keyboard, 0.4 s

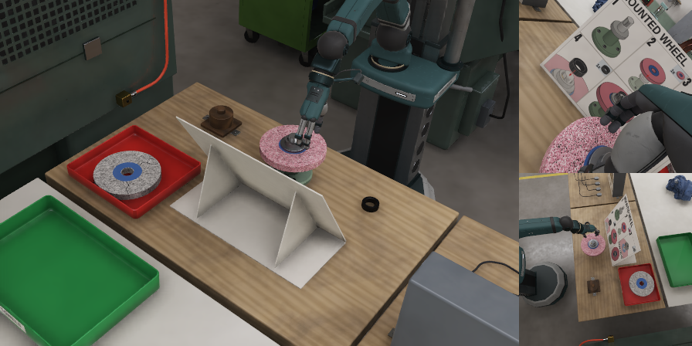R 172 1030 1339, 0 100 0, -48 0 -88, 58, tips 15 10 125, 21 83 125, 4 83 125. Base. Camera 1180, 2 65 76, 100 -4 0

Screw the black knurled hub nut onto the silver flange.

> d76 s41 q7 x1
